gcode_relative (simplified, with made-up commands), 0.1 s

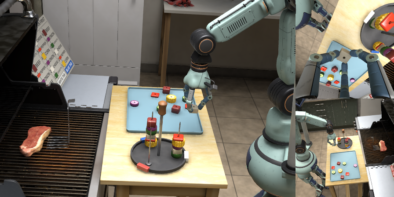R 293 159 1086, 2 0 -100, 92 39 2, 33, tips 0 -23 146, 21 12 147, -22 12 146. Base. Camera 18 1499 1832, 28 -83 -47, -94 -35 6

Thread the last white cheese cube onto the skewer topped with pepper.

G91 G1 X1.4 Y18.1 Z12.3 A0.1 B-0.2 C-1.0 S17.9
